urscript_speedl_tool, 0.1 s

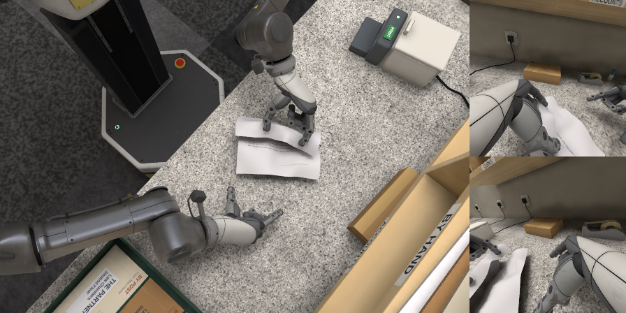R 42 884 101, 30 72 63, 88 4 -46, 74, tips 9 -10 133, 16 112 134, 7 47 80, -11 44 72. L 112 862 255, -26 75 -61, -93 -3 37, 47, tips 12 -7 134, 16 -94 135, 7 -47 80, -11 -44 71. Camera 953, -1 97 23, 100 1 0

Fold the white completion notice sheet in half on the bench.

speedl(in_tool([0.000, 0.000, 0.000, 0.00, 0.00, 0.00]), a=5) # right
rq_move(74) # right
set_thumb([0.000, 0.000, 0.000]) # right
set_index([0.000, 0.000, 0.000]) # right
set_middle([0.000, 0.000, 0.000]) # right
set_ring([0.000, 0.000, 0.000]) # right
speedl(in_tool([0.033, -0.001, 0.047, 0.00, 0.00, 0.00]), a=5) # left
rq_move(139) # left
set_thumb([0.000, 0.000, 0.000]) # left
set_index([0.000, 0.000, 0.000]) # left
set_middle([0.000, 0.000, 0.000]) # left
set_ring([0.000, 0.000, 0.000]) # left
